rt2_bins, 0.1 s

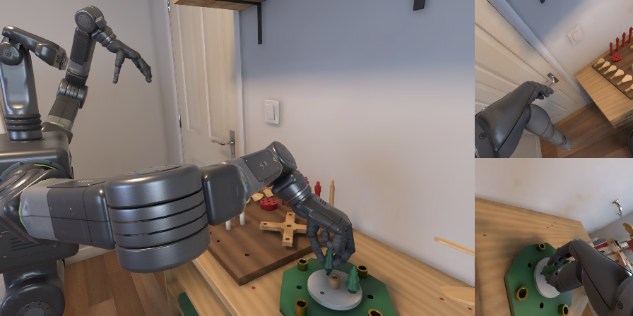R 511 -457 83, -4 -11 -99, 65 -76 6, 12, tips 16 32 124, 24 60 126, 7 58 126, -10 42 58, -21 41 52. L 330 304 452, 0 0 -100, -100 0 0, 96, tips 15 12 123, 21 -106 124, 4 -106 125, -13 -107 122, -28 -104 102. Base. Camera 113 -785 437, 49 83 -27, 86 -52 -4

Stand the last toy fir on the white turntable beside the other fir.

0 128 128 127 128 128 128 255 128 128 128 128 128 128 128 128 128 128 128 128 128 128 128 128 128 128 128 128 128 0 128 128 128 128 128 128 128 128 128 128 128 128 128 128 128 128 128 128
